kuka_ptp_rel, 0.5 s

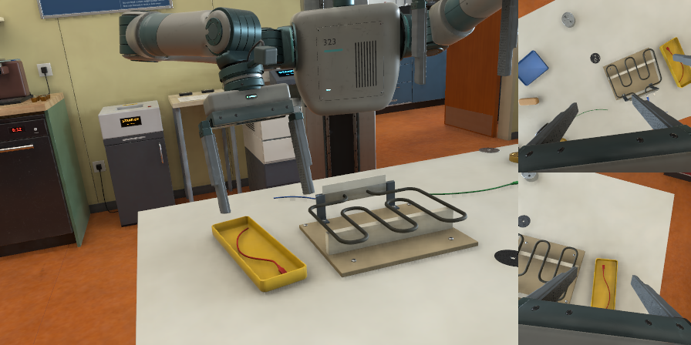R joints 102 41 -102 85 -88 70 -157, 762 -268 127, 31 11 -95, 35 -94 0, 128. L joints 113 19 -95 78 111 -97 59, 656 74 274, 0 0 -100, 0 -100 0, 128. Torso joints 606. Camera 1396 -264 367, -95 -2 -30, 1 100 -9

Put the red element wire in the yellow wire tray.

END
